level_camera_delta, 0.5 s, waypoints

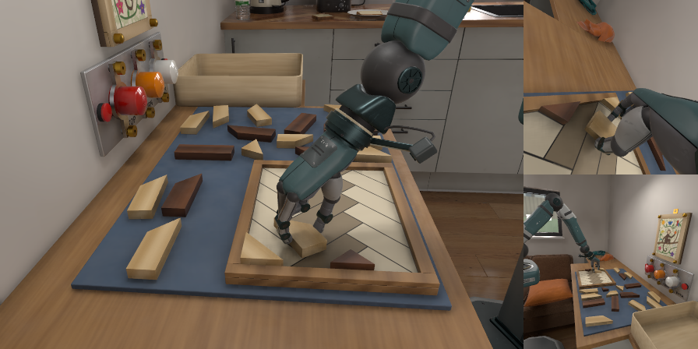R 48 338 456, -8 99 10, -89 -2 -45, 22, tips 15 21 124, 15 71 125, 6 45 64. Base. Camera 382, -1 48 88, 100 2 0

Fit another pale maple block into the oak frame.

R501498499518473512485t501507498i501493499m500500500 B500500500
